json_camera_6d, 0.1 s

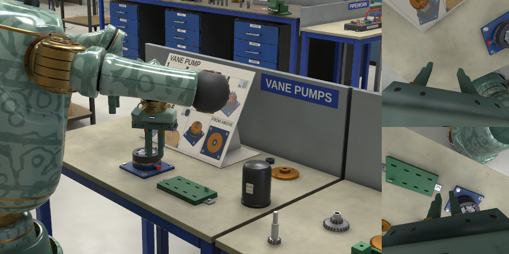R -95 69 1617, 0 95 32, -98 -7 21, 19. L -236 -63 1868, 0 95 31, -4 31 -95, 60. Base. Camera 659, 0 -95 -31
{"right": {"position": [-0.095, 0.069, 1.617], "rotation": [-0.216, 0.313, -0.925, -0.976, -0.067, 0.206], "gripper": 0.019}, "left": {"position": [-0.236, -0.063, 1.868], "rotation": [0.999, 0.013, -0.042, -0.044, 0.310, -0.950], "gripper": 0.060}, "base": [0.000, 0.000, 0.000]}

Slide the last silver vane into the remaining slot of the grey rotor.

{"right": {"position": [-0.051, 0.088, 1.589], "rotation": [0.092, 0.311, -0.946, -0.996, 0.031, -0.087], "gripper": 0.019}, "left": {"position": [-0.236, -0.063, 1.868], "rotation": [0.999, 0.014, -0.042, -0.044, 0.311, -0.949], "gripper": 0.060}, "base": [0.000, 0.000, 0.000]}
